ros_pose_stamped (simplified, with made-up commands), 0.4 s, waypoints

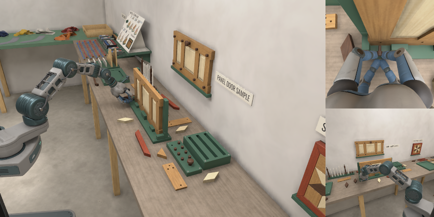R 633 539 43, 55 15 -82, -37 -83 -41, 11, tips 0 -20 156, 18 0 157, 0 11 153, -9 0 152. Base. Camera 670 -1103 888, 10 87 -49, 99 -11 2
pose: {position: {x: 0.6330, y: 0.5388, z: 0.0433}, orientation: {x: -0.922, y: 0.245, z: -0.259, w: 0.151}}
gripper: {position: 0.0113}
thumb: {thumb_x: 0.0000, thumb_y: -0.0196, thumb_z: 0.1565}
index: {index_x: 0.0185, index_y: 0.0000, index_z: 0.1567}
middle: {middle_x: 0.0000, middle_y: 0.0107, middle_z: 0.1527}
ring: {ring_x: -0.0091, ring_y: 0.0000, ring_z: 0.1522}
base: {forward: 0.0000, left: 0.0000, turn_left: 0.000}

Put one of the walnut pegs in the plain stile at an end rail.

pose: {position: {x: 0.6379, y: 0.5395, z: 0.0440}, orientation: {x: -0.922, y: 0.238, z: -0.263, w: 0.153}}
gripper: {position: 0.0000}
thumb: {thumb_x: 0.0000, thumb_y: -0.0140, thumb_z: 0.1539}
index: {index_x: 0.0105, index_y: -0.0010, index_z: 0.1527}
middle: {middle_x: 0.0000, middle_y: 0.0116, middle_z: 0.1526}
ring: {ring_x: -0.0109, ring_y: 0.0000, ring_z: 0.1532}
base: {forward: 0.0000, left: 0.0000, turn_left: 0.001}
